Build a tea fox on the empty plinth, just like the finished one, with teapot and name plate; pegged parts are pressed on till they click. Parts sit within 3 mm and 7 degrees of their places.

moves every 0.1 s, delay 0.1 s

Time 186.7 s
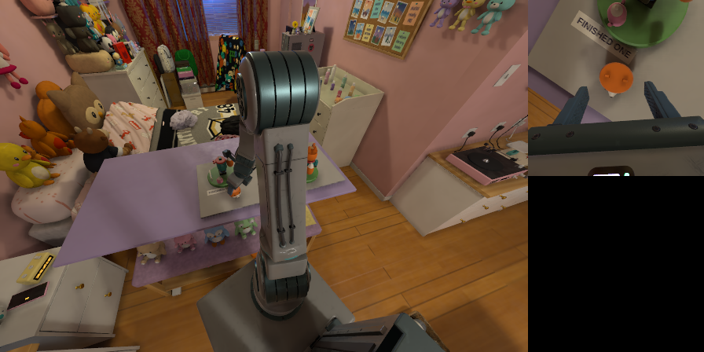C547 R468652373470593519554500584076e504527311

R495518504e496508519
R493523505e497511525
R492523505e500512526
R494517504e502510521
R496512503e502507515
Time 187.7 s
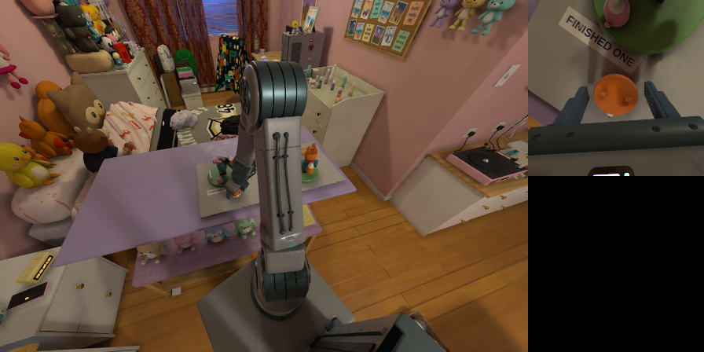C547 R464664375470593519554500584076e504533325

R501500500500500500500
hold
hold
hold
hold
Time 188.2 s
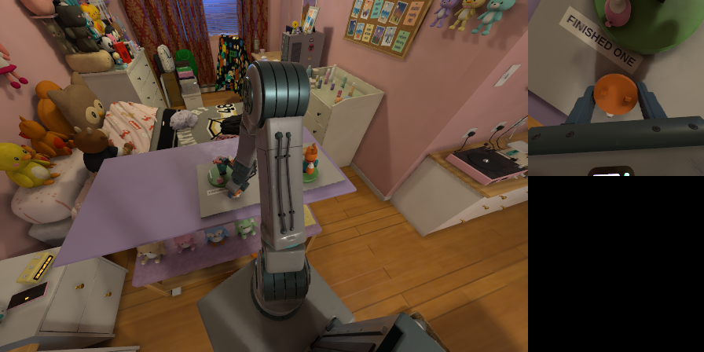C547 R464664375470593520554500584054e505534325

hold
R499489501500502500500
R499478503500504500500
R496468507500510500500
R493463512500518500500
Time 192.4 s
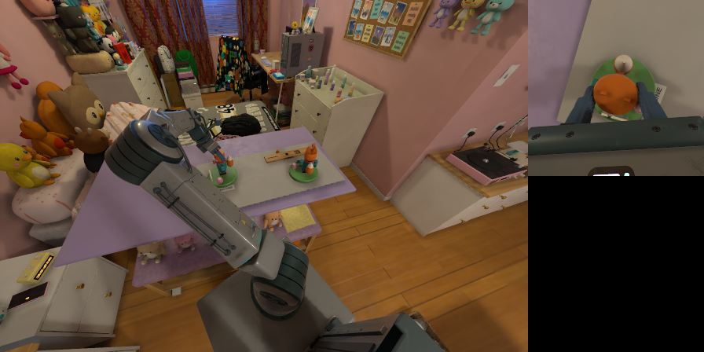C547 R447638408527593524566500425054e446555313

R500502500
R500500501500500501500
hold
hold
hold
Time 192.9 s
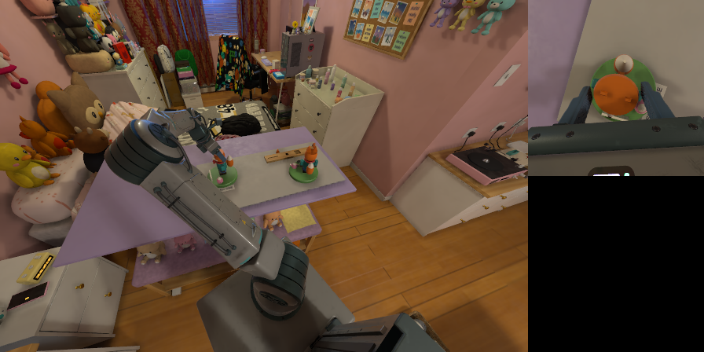C547 R447638407527593524566500425066e447554312

hold
hold
R497489497
R496477496501500502500
R504471502503502510500
R516475512505504519495
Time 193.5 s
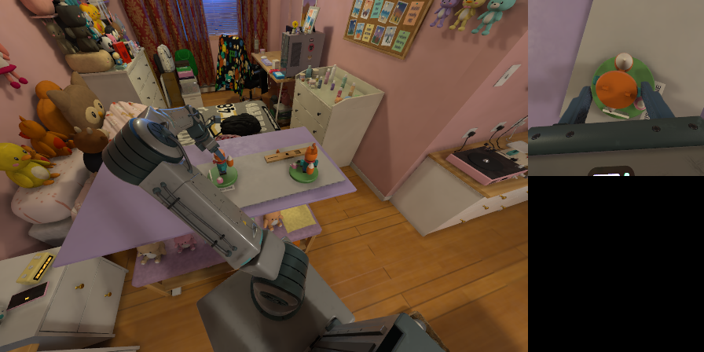C547 R446635406526593524566501425066e448552310

R530486522507505522500
R539498528508506521487
R543507531508508517500
R545511532507509512487e525498525
R546514531504508507500e516506527
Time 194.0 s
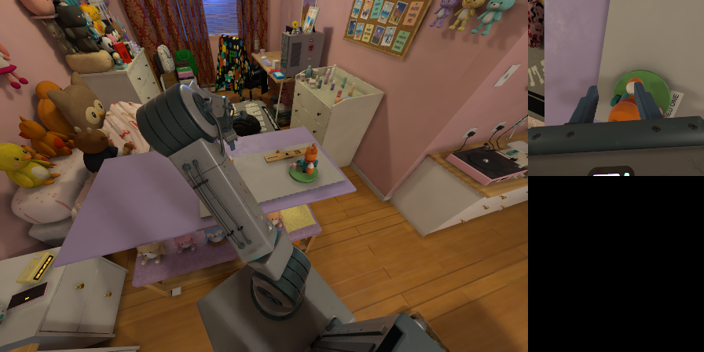C547 R461628418496594535553531421048e467540316

R545516530503508503496
R546518529500510499500
R547519528498510497500
R547521527495510494500
R548523526492510492500
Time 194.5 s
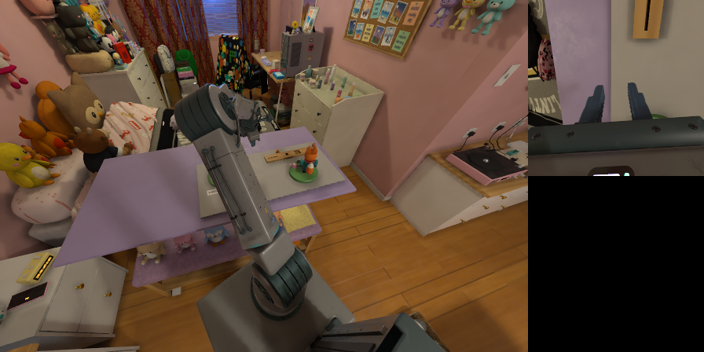C547 R485637434499593538538536414031e473547333

R547524525489511490500
R546524523488511489500
R541524519487510489500
R535523515487508491500
R525520510490505493500
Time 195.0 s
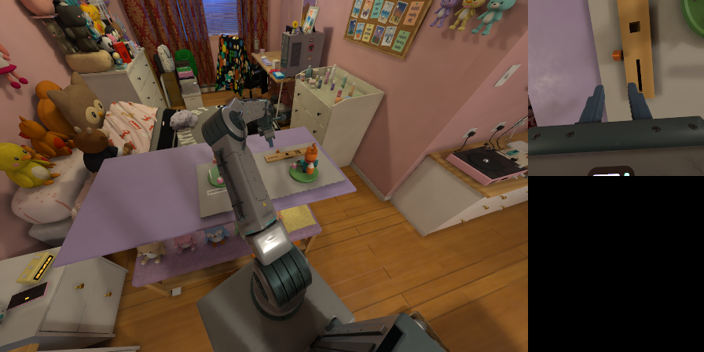C547 R509649446521596517525512404031e475570355

R515515506494503496500
R506508502
hold
hold
R499499500
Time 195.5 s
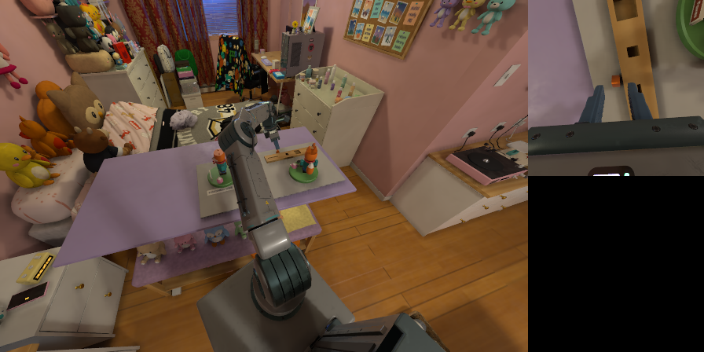C547 R517656450528596506520500402031e480582363

hold
hold
R503510501
R506520501
R507522501
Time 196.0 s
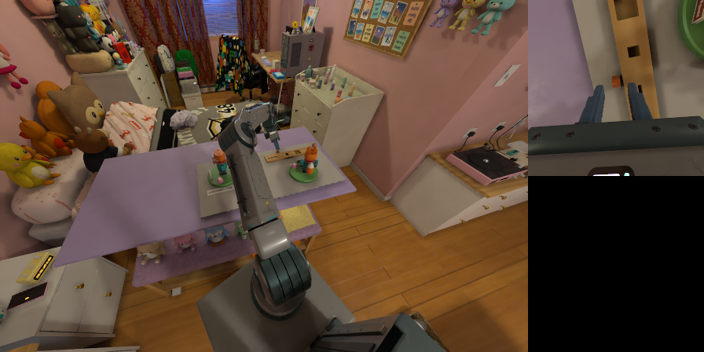C547 R517658450528596506520501402031e480583363

R505516501
R502508500
hold
R500500500
R500499500500500499469
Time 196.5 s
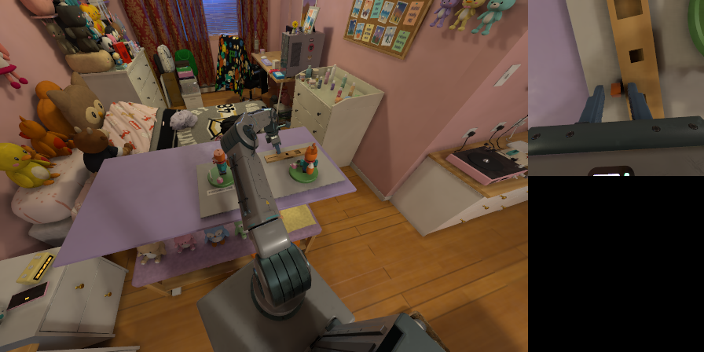C547 R519664450528596506520501402031e481586365

hold
R500500500500500500500
hold
hold
hold
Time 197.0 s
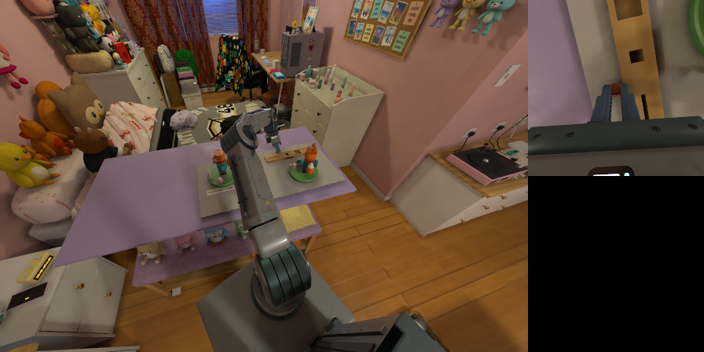C547 R519664450528596506520500402012e481586365

R499489500
R498478499500499500500
R490469494500493500500
R481466487500486500500e483469480
R471465482500480500500
R466468479500477500500
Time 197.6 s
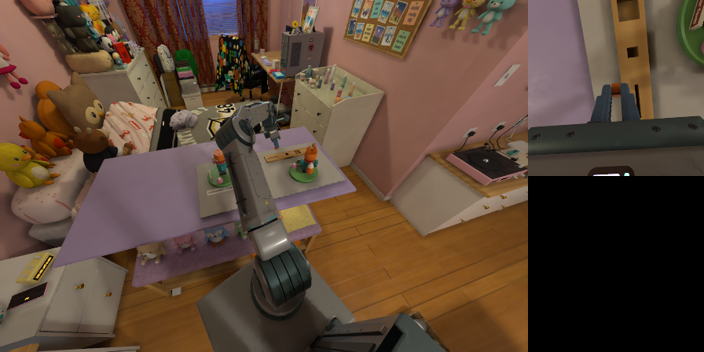C547 R516655448528596508527501404012e477577359

R464472478500475500500
R463475477500474499500
R462477476499473500500
R461478476499473500500
R461479476500473500500
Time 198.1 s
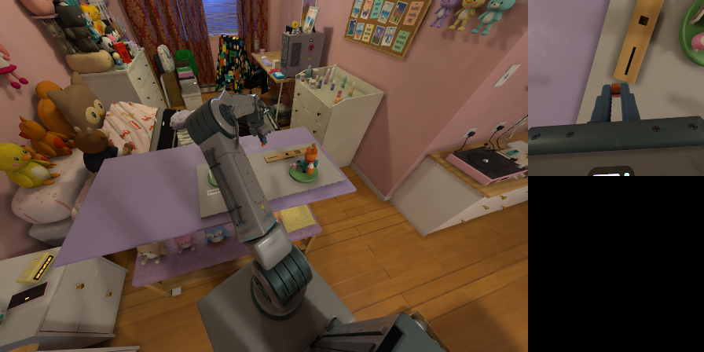C547 R496638436521596521569501428012e470557341

R459480475500472500500
R459481475500472500500
R460482475499472500500
R460484474499472500500
R459485474500472500500e508482474
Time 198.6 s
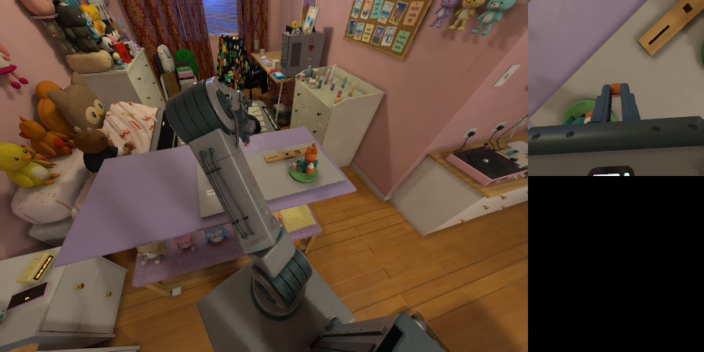C547 R477629424510595528594501466012e473541324

R458486473500472500500
R458488473499472500500
R463492476499474500500
R469497480500478500500
R478502486500485500500
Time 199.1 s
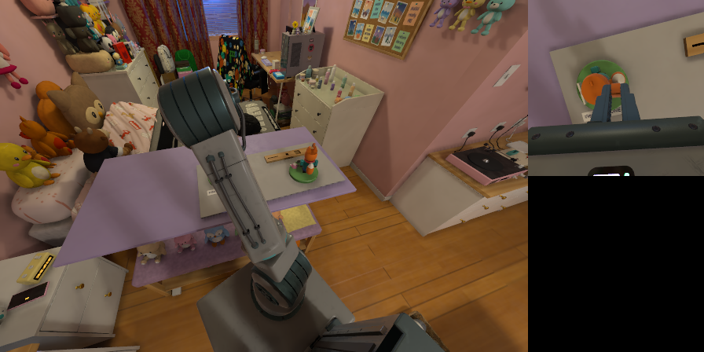C547 R454621409494596529598500521012e477534312

R486506491500491501500
R494505496
hold
R500500500500500500500
R500500500
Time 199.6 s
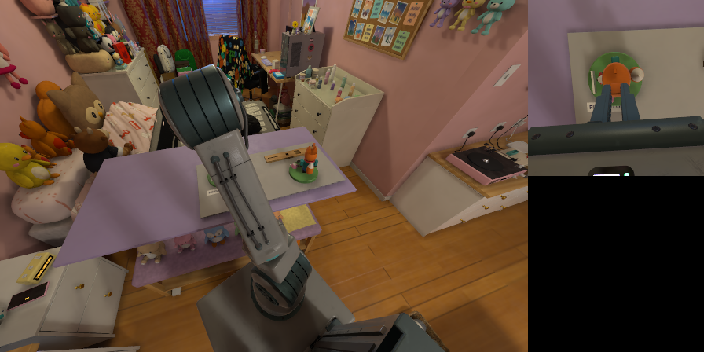C547 R447623404489595528593501536012e479533311

hold
R500502500
R500505500
R500506500
R500506500
R500506500
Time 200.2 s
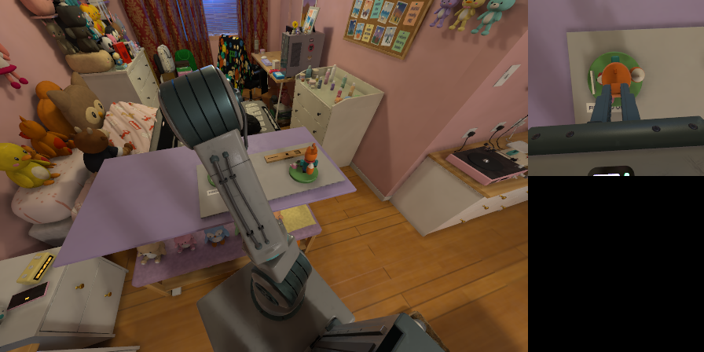C547 R447624404489595528593500536012e478533311

R500505500
R500503500
R500503500
R500505501
R500508501
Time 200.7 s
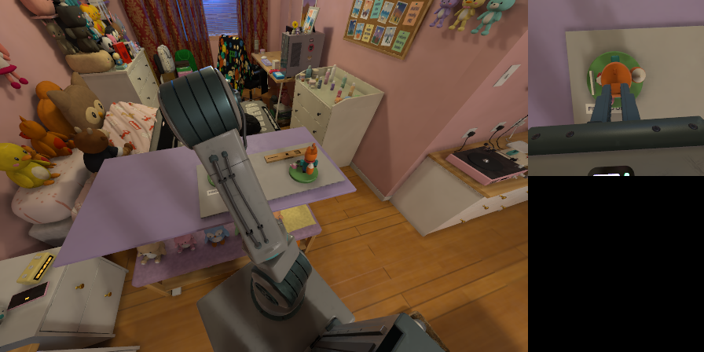C547 R447626404489595528593500536012e478533312

R500509501
hold
hold
R499506501
R499503501499500500510
R500502501
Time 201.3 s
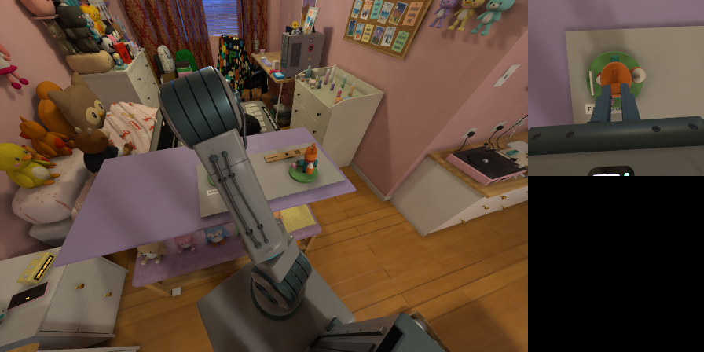C547 R447627404489595528593500536012e477534312

R500501500
R501499500500500500500
hold
hold
R500500500
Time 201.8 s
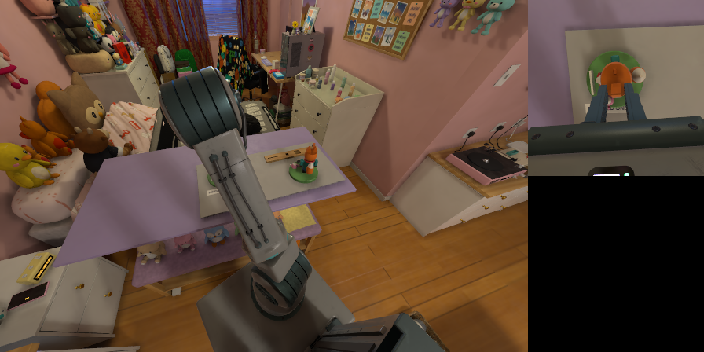C547 R447627404489596527593501536022e478534312

hold
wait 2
R502488497
R506476494501500500500
R518466495502501501500
R529464499502501501500
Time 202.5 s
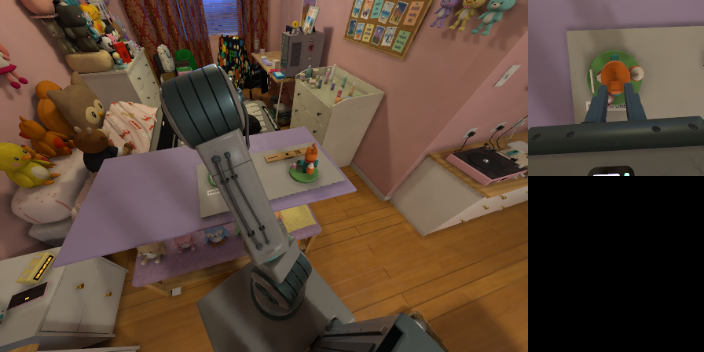C547 R449622403489595528593500536022e480532310

R542469506503502501500
R550478511504503501500
R554488515504504500500
R555495519504504499503
R555501521504504498500
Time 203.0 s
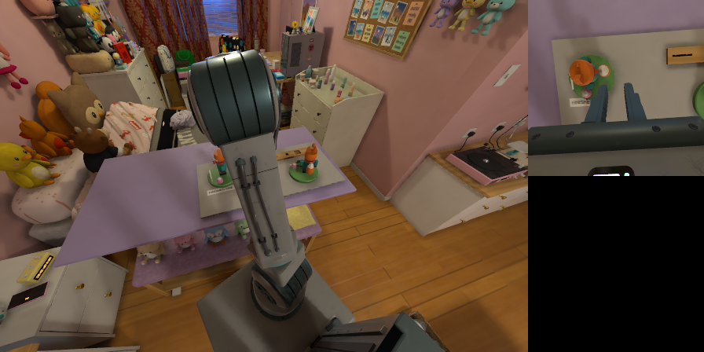C547 R470608407488593534595500532022e492527305

R555504521503504497500
R555506521503504497500e501506517
R554509522502504497504
R553512523502504496500
R553513523502504496500
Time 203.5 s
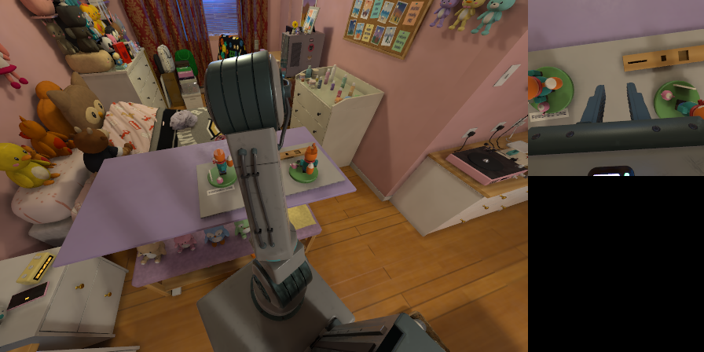C547 R496610417494592539596495526029e495529312

R552515523502504497500
R552516524502504498500
R551518524501504498500
R550519524501504499500
R548520524501503500500
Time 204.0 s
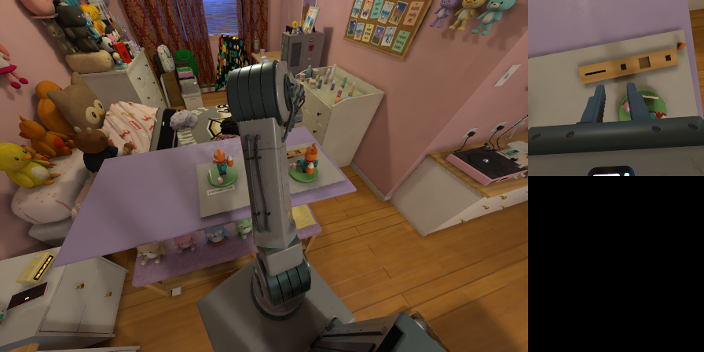C547 R524618430502591542598489519029e499536328

R547522525501503500500
R546524525501503501500
R545525525501503502500
R544527526500502503500
R542529527500502504500e530538532
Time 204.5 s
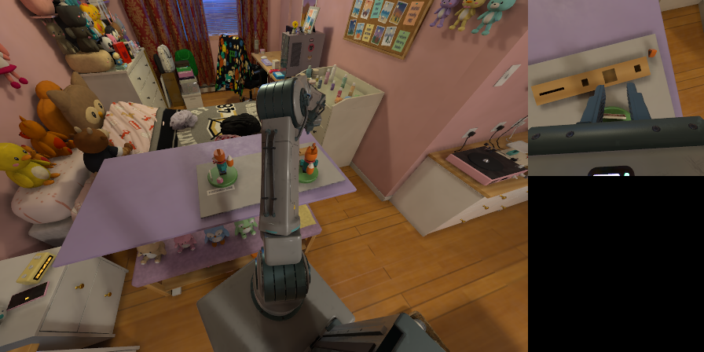C547 R551631444504591542599490513029e512548345

R539532527501502504500
R535534527501501505500
R529535525501501505500
R522534523501501504500
R511528518
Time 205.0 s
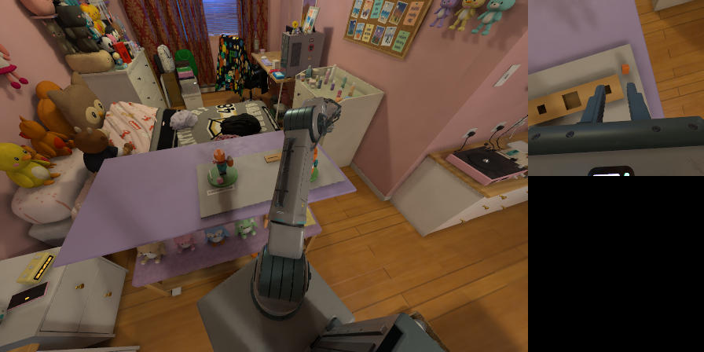C547 R571648458497591542599498510029e529571361

R505520512
R501511506
hold
hold
hold
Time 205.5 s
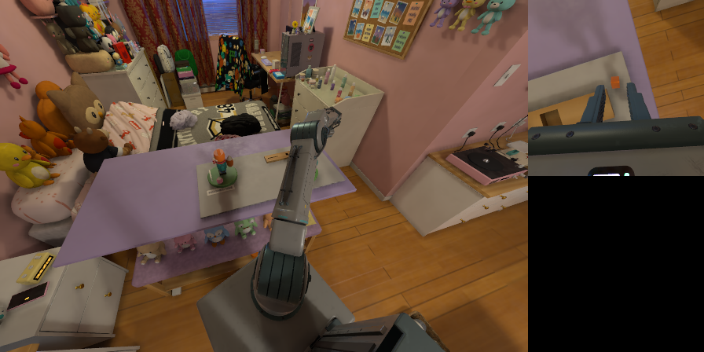C547 R574657464496590542600500510029e535582365

hold
R499510505
R499519510
R499521510
R499515507
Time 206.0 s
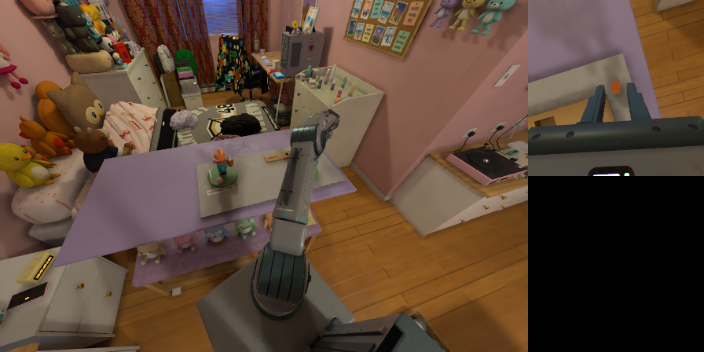C547 R574662466496590542600500510029e535586366

R500507503
hold
hold
R499499500500500501471
hold
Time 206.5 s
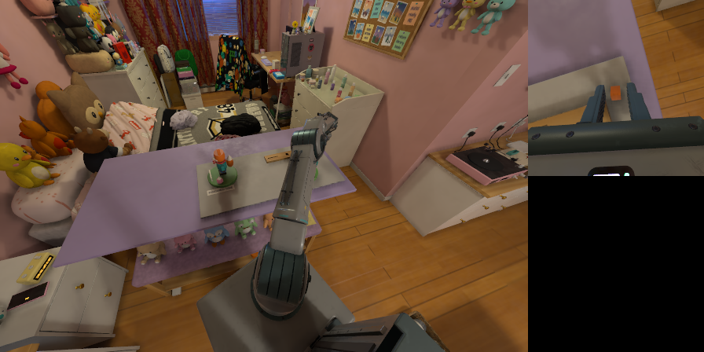C547 R574665468496590543600500510029e536591367

R500500500
hold
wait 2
R497489498
R492477496500499499500
R479467491
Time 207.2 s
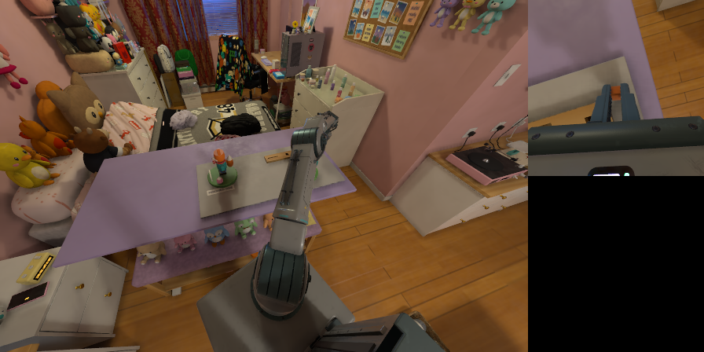C547 R573662467495590543600501510012e536590367

R468466486500498500500
R458467483499497500500
R454470480499497500500e465457483
R452474480499497500500
R450476479500497500500
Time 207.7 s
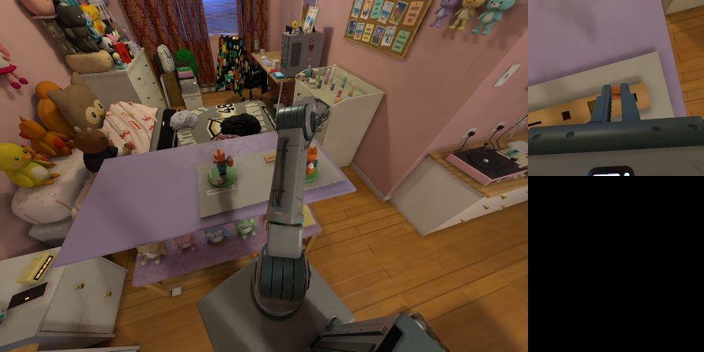C547 R554646459494590543599500514012e522568360

R450478478500497500500
R450479478499497501500
R449481478499497500500
R449482479499497500500
R448483478500496500500
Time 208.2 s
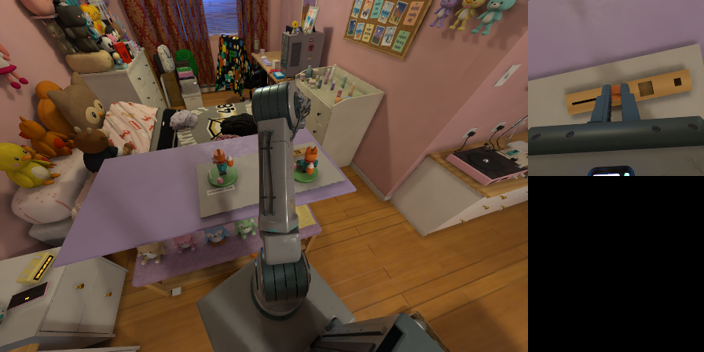C547 R527635447492590542598500519012e507550347

R448484478500496500500
R448485477499497500500e475483473
R448485478499497500500e476485474
R448487478500497500500e480486474
R448488478500497500500e483487474
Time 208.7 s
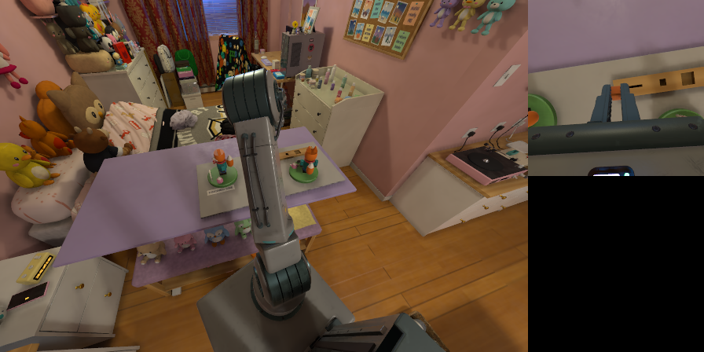C547 R503627437490590541597500525012e495540333

R447489477500497500500e484490475
R447489477499496500500e484491476
R447490477499496500500
R447492478500497500500
R447494478500497501500
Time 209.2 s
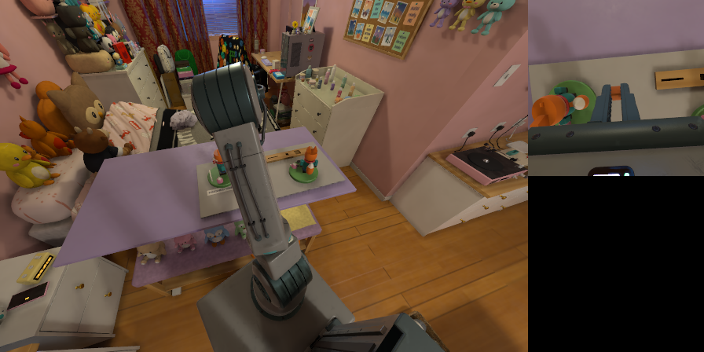C547 R472621423487591540595500531012e486534320

R447497477500496501500
R451501479500497500500
R458505482500497500500
R470509488
R483511493
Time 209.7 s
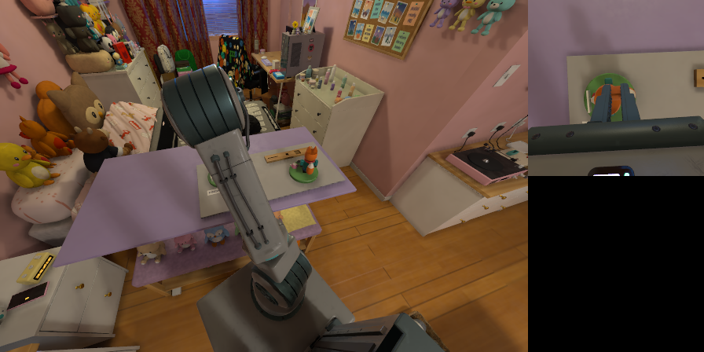C547 R448621412484590540593500536012e479533312

R493508497
hold
hold
R501500500
hold
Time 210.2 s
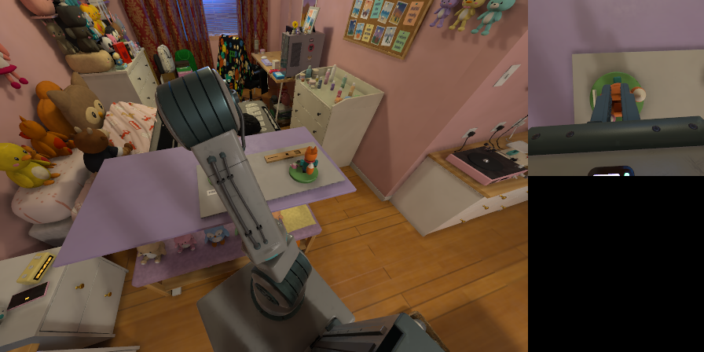C547 R445624411484590540593501536012e477534311

R500503500
R501505500
R501506500
R500505500
R500505500
R500505500
